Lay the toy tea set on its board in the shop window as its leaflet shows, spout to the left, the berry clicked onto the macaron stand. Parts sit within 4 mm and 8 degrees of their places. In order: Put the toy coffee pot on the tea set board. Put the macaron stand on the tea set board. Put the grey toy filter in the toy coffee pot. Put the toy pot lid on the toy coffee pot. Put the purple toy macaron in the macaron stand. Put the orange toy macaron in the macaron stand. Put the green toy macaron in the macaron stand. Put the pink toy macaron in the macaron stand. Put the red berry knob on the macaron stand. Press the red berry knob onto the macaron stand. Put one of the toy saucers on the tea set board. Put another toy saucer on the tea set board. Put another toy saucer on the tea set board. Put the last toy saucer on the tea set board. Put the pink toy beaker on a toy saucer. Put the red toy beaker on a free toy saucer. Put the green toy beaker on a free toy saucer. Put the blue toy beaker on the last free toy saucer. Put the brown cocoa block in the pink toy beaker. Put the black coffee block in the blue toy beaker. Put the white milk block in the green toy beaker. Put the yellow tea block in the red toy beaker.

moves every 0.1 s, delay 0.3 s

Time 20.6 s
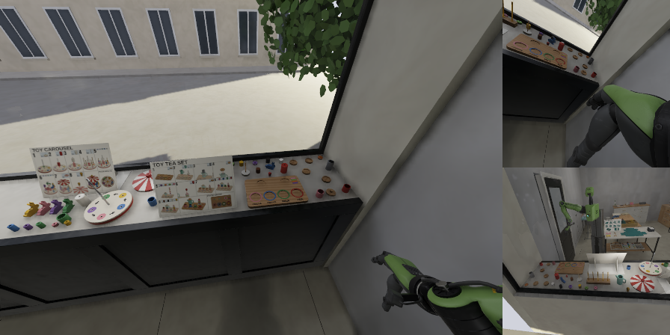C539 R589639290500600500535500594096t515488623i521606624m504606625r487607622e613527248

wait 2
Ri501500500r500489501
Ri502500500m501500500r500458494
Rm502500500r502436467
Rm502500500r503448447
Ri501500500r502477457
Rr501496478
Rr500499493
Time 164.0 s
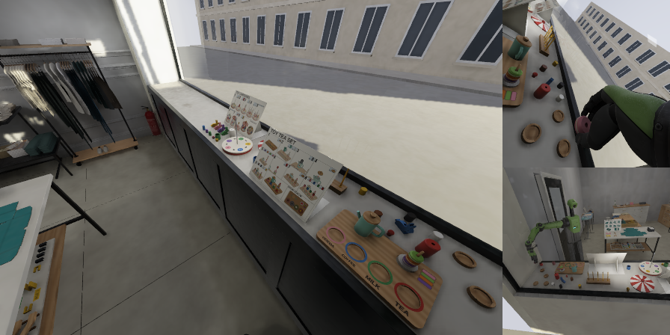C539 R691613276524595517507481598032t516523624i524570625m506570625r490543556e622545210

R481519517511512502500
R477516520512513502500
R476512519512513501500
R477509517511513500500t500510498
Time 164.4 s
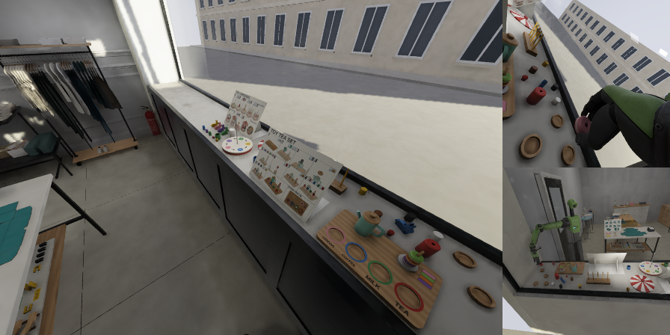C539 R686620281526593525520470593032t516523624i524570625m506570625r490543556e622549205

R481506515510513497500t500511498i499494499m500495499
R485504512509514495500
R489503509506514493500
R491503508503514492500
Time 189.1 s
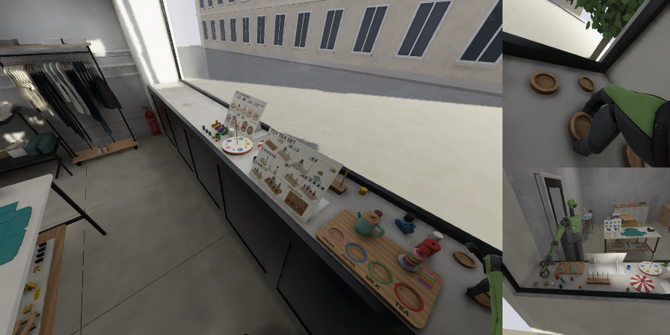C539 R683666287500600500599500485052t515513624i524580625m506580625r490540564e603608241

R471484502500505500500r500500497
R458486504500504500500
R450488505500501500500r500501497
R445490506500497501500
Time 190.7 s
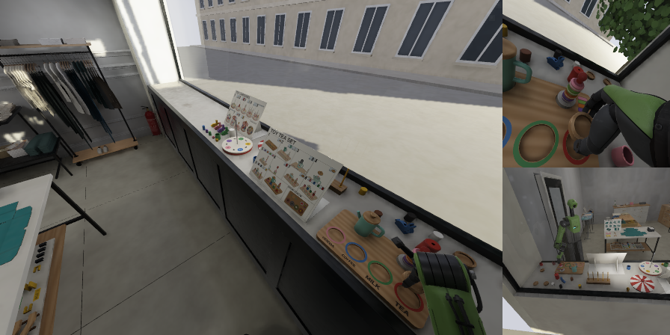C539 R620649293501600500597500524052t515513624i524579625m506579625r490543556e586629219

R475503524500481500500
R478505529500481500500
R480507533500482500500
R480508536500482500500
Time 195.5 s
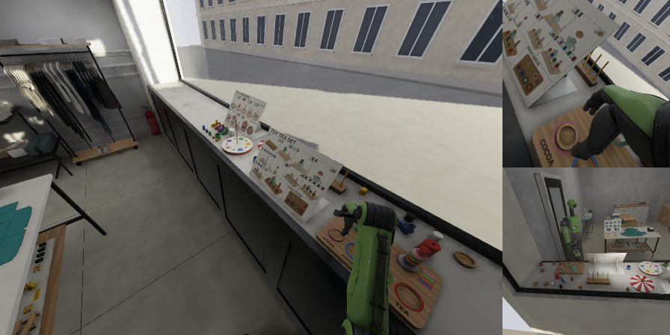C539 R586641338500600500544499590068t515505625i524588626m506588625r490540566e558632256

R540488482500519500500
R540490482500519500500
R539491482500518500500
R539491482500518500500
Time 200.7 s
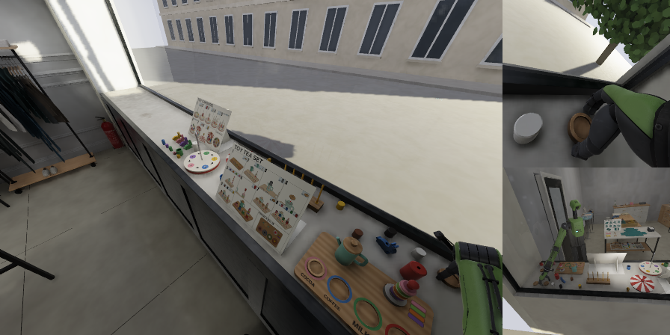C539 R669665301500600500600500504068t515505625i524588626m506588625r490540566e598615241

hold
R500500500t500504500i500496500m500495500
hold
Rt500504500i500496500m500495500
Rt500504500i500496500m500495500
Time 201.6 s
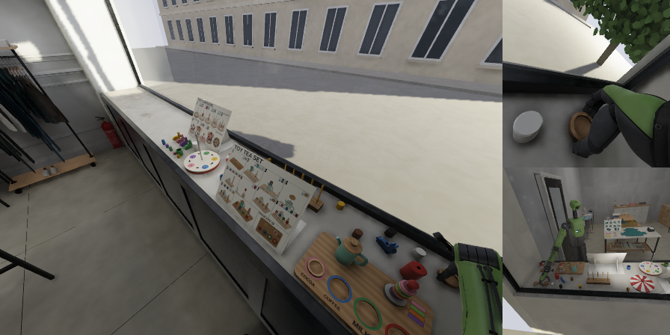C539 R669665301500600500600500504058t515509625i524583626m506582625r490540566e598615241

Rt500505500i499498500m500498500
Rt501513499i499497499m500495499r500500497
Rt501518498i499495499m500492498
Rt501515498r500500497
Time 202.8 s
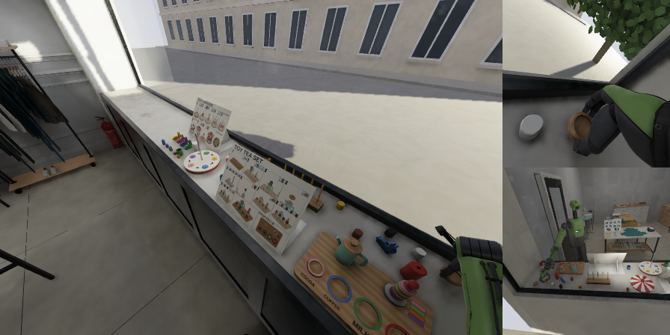C539 R662654299500600500600500497052t515512624i524579625m506579625r490540559e598616237

R450478500500493501500
R451486506499487501500i500492499r500501499
R455493510499483501500
R460497513499481501500
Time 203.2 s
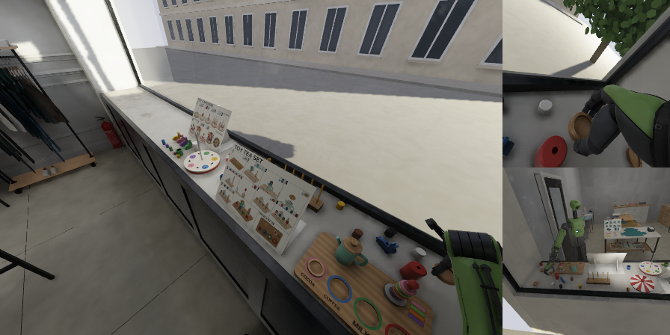C539 R645643297501600501600499497052t515512624i524579625m506579625r490541557e596619232

R463500513500481501500
R463500513500481501500
R461499511500481500500
R458496507500481500500
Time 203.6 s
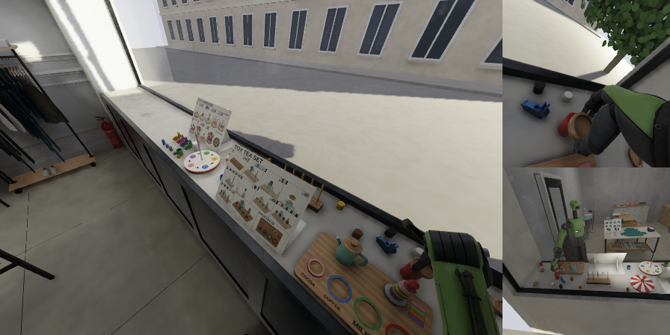C539 R627640301501600500598499521052t515512624i525578625m506579625r490542556e590625230

R453493499500482500500
R450488490500484501500
R449490484500484501500
R451496484500483501500t502516499r499501500
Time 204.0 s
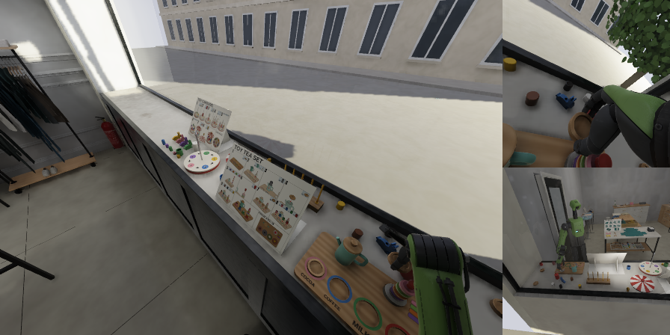C539 R611639304501600500588499547052t515512624i525578625m506579625r490542556e582630230

R454503486499482501500
R457509489499481501500
R459516491500481500500
R462524492500482500500
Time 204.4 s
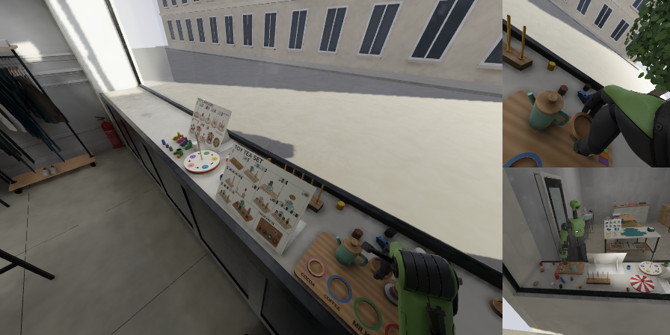C539 R591636298501600501575499566052t515512624i525578625m506579625r490543556e572636226

R468531492500484501500
R476535495500488501500
R485532497500492500500
R491524499500495500500
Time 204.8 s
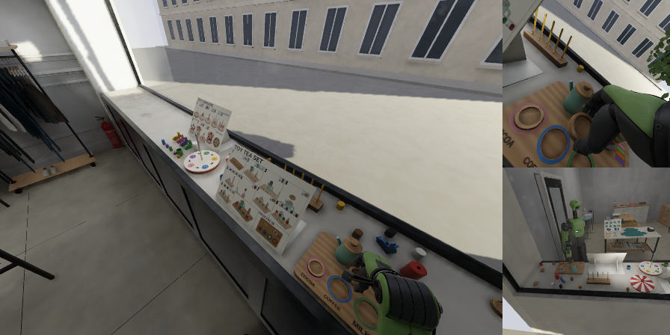C539 R575644294500600500555500584052t515512625i525579625m506579625r489543556e556641218

R495515499
R497507500
R498503500500500500500
hold
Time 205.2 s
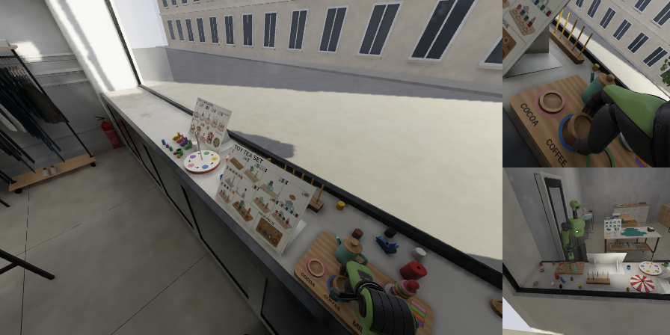C539 R570655293500600500545500589052t515512625i525579625m506579625r489543556e545642208

R500500500500500500500
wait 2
R500504501
R501509501
R501511501
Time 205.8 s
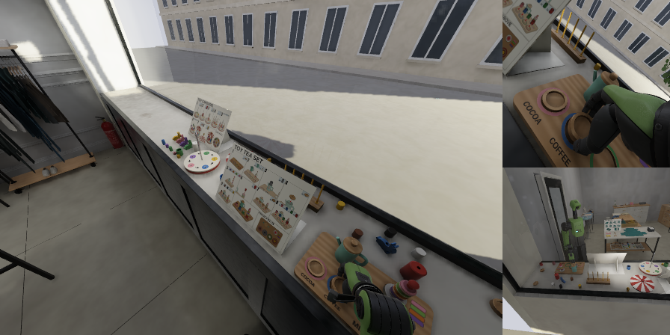C539 R569657292500600500545500589052t515512625i525579625m506579625r489543556e544642207

R500508500
R500505500
hold
hold
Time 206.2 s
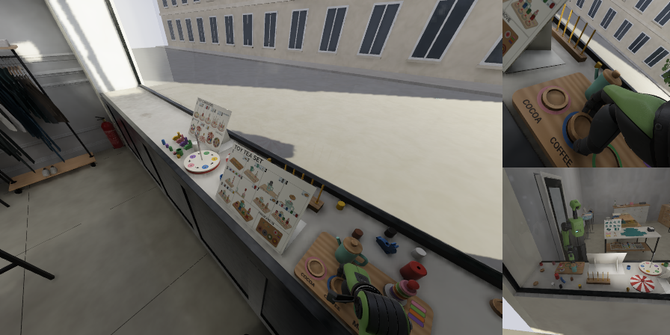C539 R569660293500600500545500589052t515512625i525579625m506578625r489543556e543642206

hold
Rt501508500i499496500m500496500
Rt500499500i500499500m500499500
Rt500499500i500502500m500502500
Rt500498500i500503500m500503500
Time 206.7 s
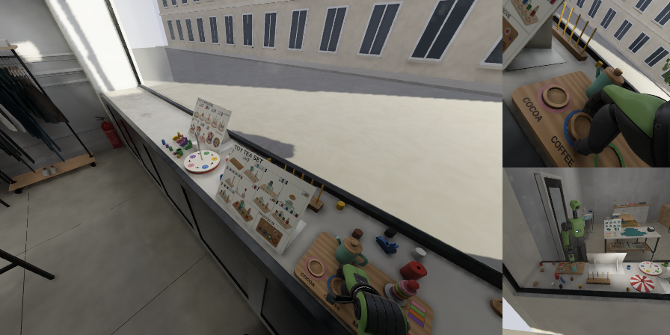C539 R569661293500600500545500589052t515512625i525579625m506579625r489543556e543642205

Rt500497500i500504500m500504500
Rt500494500i500508500m500507500r500499502
Rt500496500r501498506
Ri499504500m500505500r501497507
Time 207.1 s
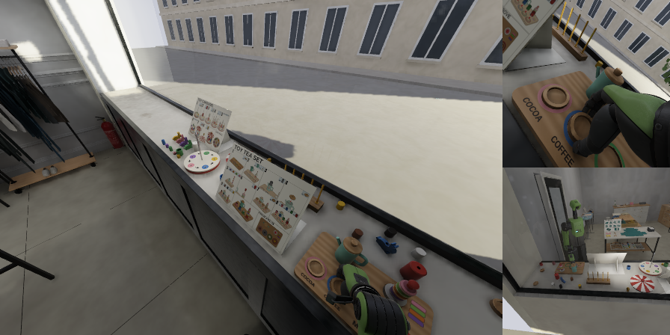C539 R569661293500600500545500589057t515509625i524581625m506581625r489543556e543642205

Rm500502500r500498506
Rr500499504
Rr500500503
Rt500501500
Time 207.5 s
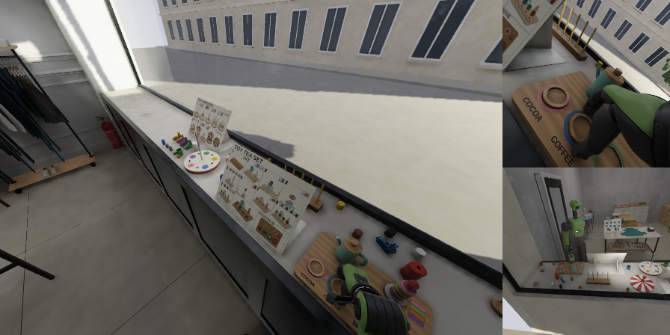C539 R569661293500600500545500589068t515505625i524588625m506588625r490540562e543642205

R501495499
R504488497500502500500
R511482493500507500500
R519479488500512500500
R526478486500516500500
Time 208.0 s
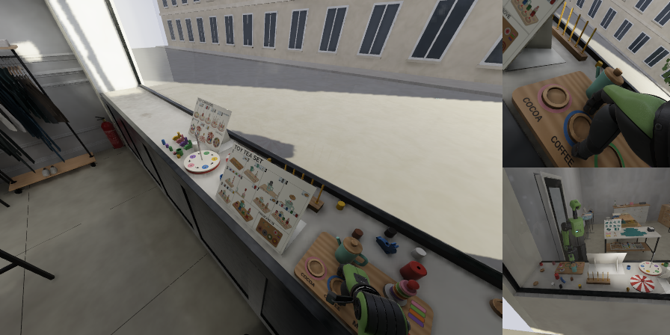C539 R570660293500600500545500589068t515505625i524588626m506588625r490540566e544642205

R529478488500518500500
R530480498500518500500
R532480511499516500500
R536482523499515500500
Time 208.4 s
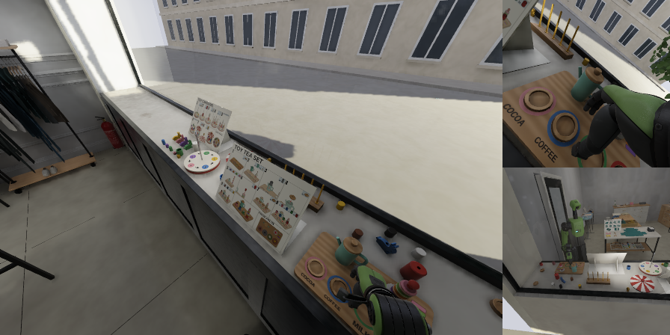C539 R577652288500600500558500581067t515506625i524588626m506588625r490540566e554640205

R539484530500513500500
R542488527500514500500
R545492519500515499500
R546496511500517499500
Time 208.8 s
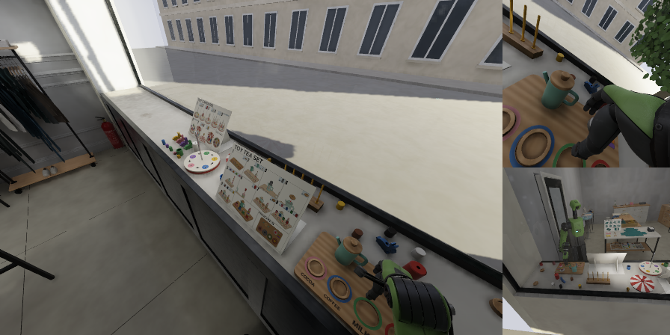C539 R590644292500600500576500565067t515506625i524588626m506588625r490540566e569637215

R546498506500518499500
R545500503500518500500
R544502500500518499500
R542504496501517499500
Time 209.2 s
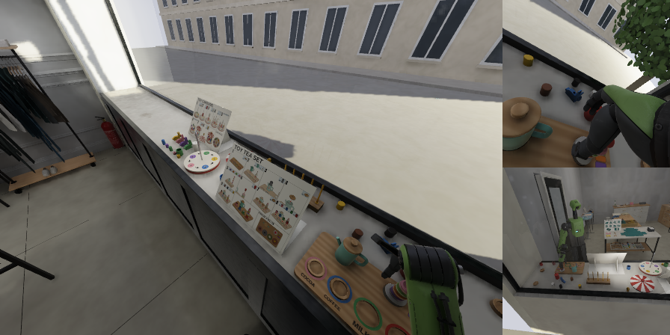C539 R607641301500600500588500547067t515506625i524588626m506588625r490540566e579632227

R541505492501517499500
R540506489500518499500
R539508487500518500500
R539509486500518500500
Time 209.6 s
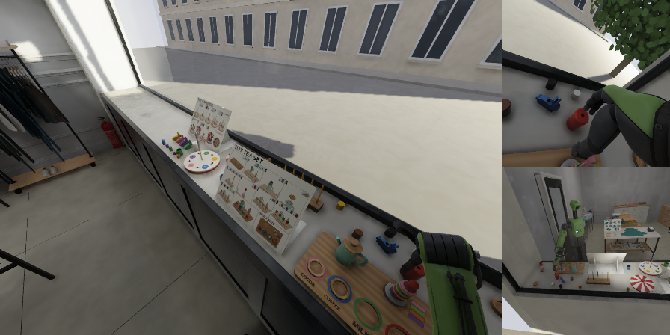C539 R625642301500600500597500523067t515506625i524588626m506588625r490540566e588626230

R541509485500518499500
R544509484500517499500
R548510483500517499500
R550511482500515499500
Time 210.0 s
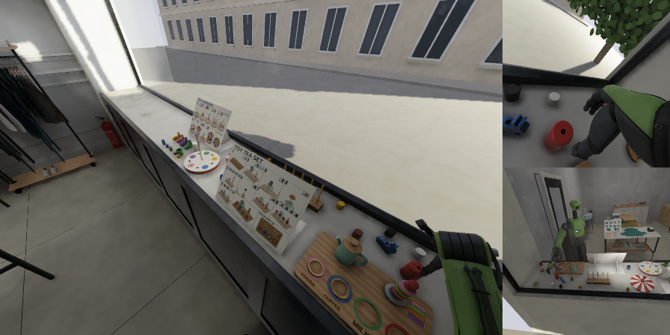C539 R642645297499600500600501497067t515506625i524588626m506588625r490540566e594621230

R550511482500512499500
R550511482500509499500
R549511482
R545510483
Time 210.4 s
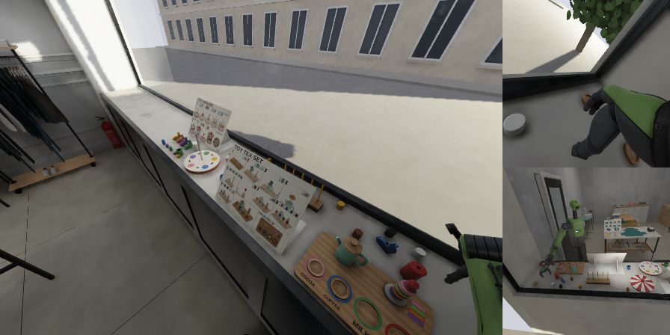C539 R661649290500600500596500474067t515506625i524588626m506588625r490540566e600615233

R539508486500498499500
R530506489500496499500
R522504492500496499500
R513502496500496499500
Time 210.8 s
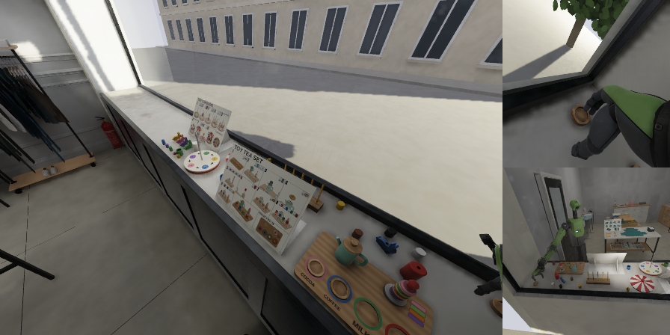C539 R683655282500600500594500466067t515506625i524588626m506588625r490540566e606605239

R506501498
hold
R500500500
hold
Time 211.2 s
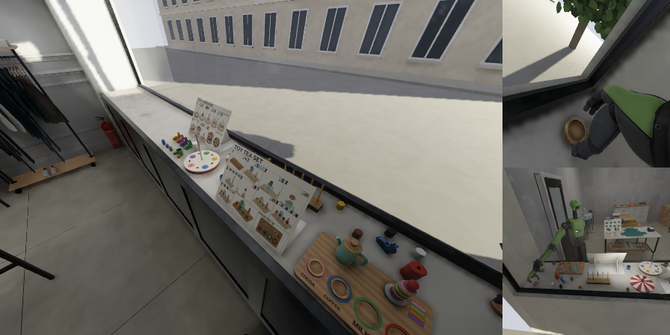C539 R691656279500600500595500470067t515506625i524588626m506588625r490540566e608602241

hold
R500510500500498500500
R500520499500496501500
R500523499500495501500
R501517500500495500500
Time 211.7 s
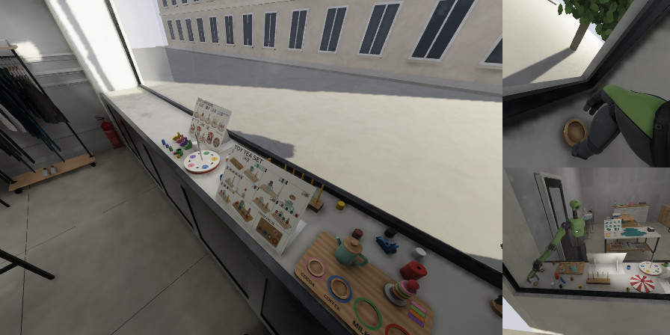C539 R692657279500600500596500471067t515506625i524588626m506588625r490540566e608602241

R500509500
R500504500
hold
hold
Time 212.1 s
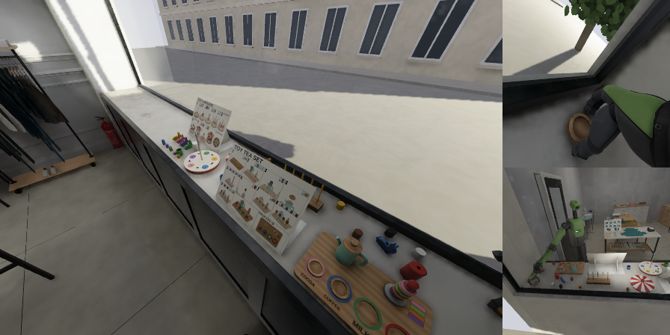C539 R692665279500600500597500477067t515506625i524588626m506588625r490540566e607602242

hold
Rt500504500i500496500m500495500
hold
Ri500496500m500495500
Rt500503500i500495500m500495500
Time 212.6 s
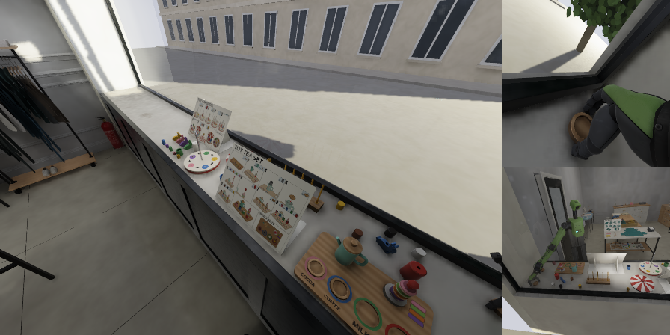C539 R692666279500600500598500478066t515506625i524587626m506587625r490540566e607602243

Rt500503500m500495500
Rt500503500i500495500m500495500
Rt500499500i500495500m500499500
Ri500495500m500501500
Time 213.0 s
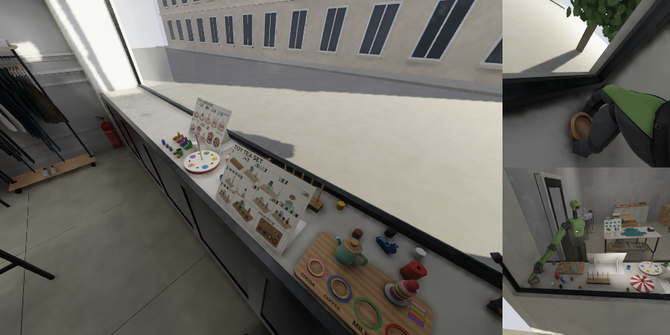C539 R692666279500600500598500478057t515510625i524582626m506581625r490540566e607602243

Rt500504500i500499500m500498500
Rt500511499i500498499m500495499r500501498
Rt501517498i499496499m500492498r500500497
Ri499494499
R497496501500501500500t501515498i499491499m500491498r500500497
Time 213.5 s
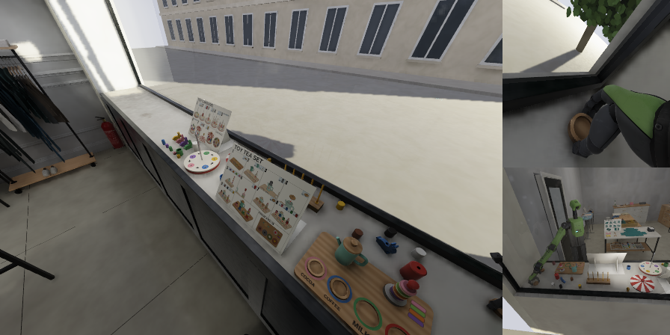C539 R692666279500600500598500478054t515509625i524578626m506579625r490540566e607602243

R494490503500503500500r500500497
R486484506500505499500
R474482509500507500500r500500497
R462483512500506500500
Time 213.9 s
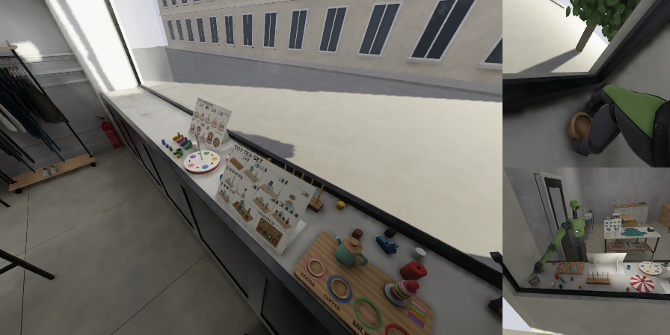C539 R691664279500600500597500476052t515512624i524578625m506578625r490540561e607603242

R454483515500504500500
R450484516500500501500i499493499r500501498
R450484517500496501500
R450484518500492501500
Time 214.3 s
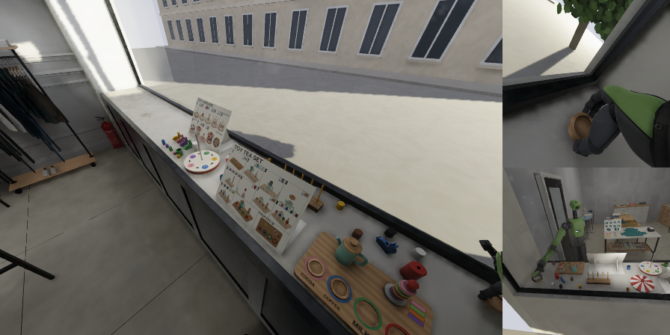C539 R680658283501600500595499469052t515511624i524578625m506578625r490540559e605608237

R450484518500488501500r500501499
R451484518499485501500
R453484517499483501500
R454485517500482501500
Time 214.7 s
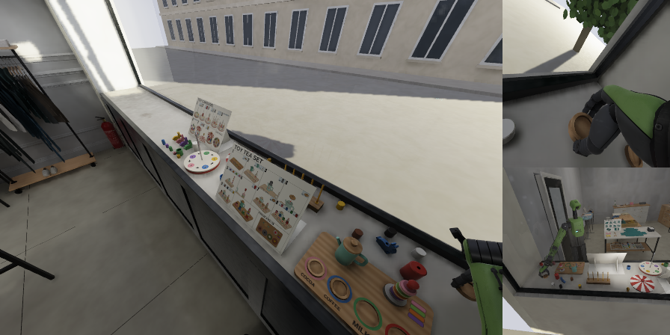C539 R659651290501600500597499476052t515511624i523578625m506578625r490541557e600615231

R456487516500482501500r500501499
R457488515500482501500
R458488513500482501500
R458488510500482500500
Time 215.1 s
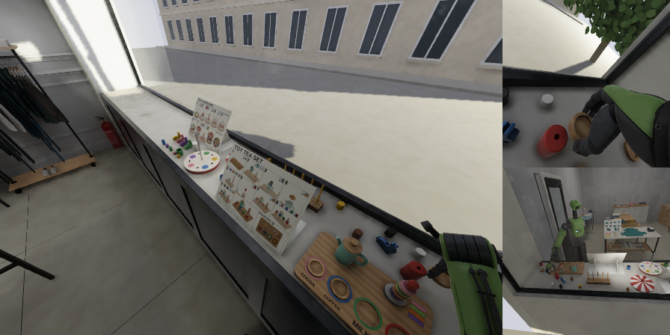C539 R640644296501600500600499499052t515511624i523578625m506578625r490542556e595621229

R458489508500482500500
R458490506499482501500
R457492504499482501500
R456497498500483501500
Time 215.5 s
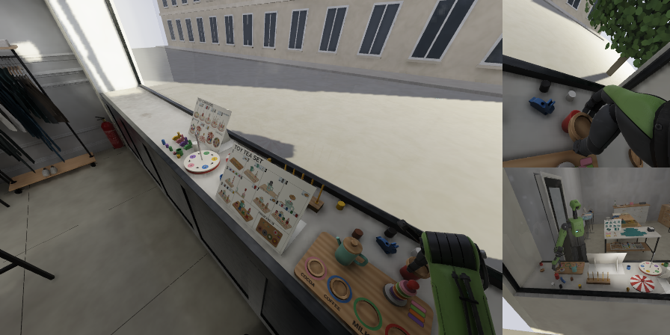C539 R623639300501600500597499525052t515511624i523578625m506578625r490543556e589626229

R454503490500484500500
R455510480500485500500
R458517472500487500500
R463522468500489501500
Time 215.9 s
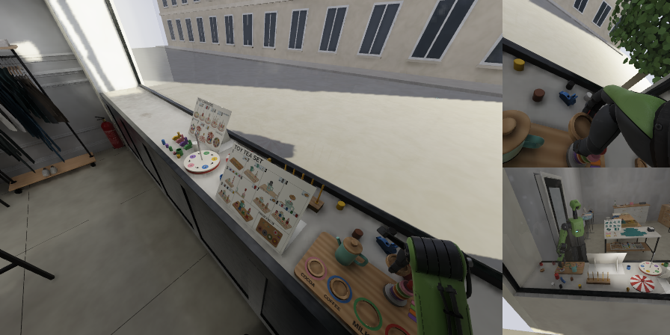C539 R606636300500600500588500548052t515511624i523578625m506578625r490543556e581631229

R468526467500490501500
R475528470500491501500
R483528474500493500500
R491525480500496500500
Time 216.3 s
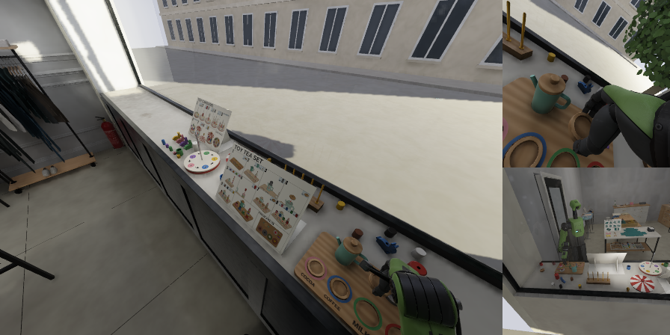C539 R588645287500600500576499565052t515511624i523578625m506578625r490543556e569637208

R497519487500498500500
R499513493
R499507497
R499503499499500500500
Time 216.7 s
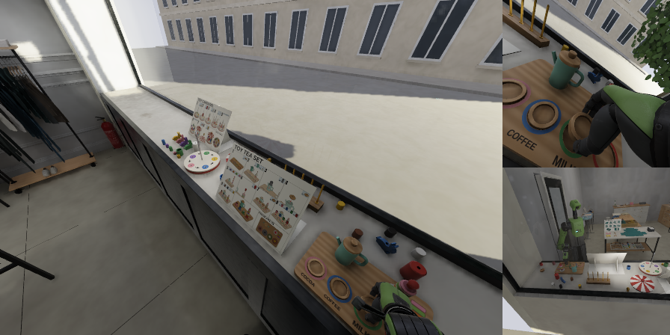C539 R584655278500600500571499570052t515511624i523578625m506578625r490543556e565634192

hold
R500500500500500500500
hold
hold
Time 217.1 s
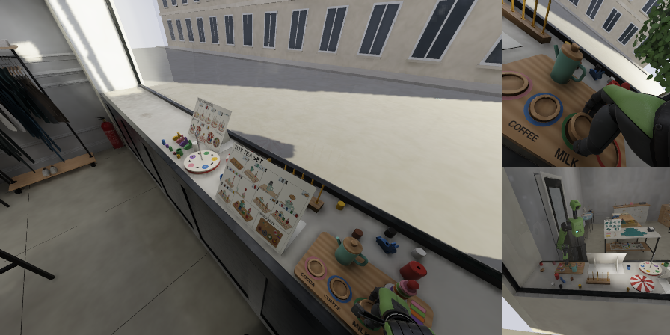C539 R584657277500600500571500570052t515511624i523578625m506578625r490543556e565633190

R500504501500499500500
R500509501500498500500
R500510501500498500500
R500508501
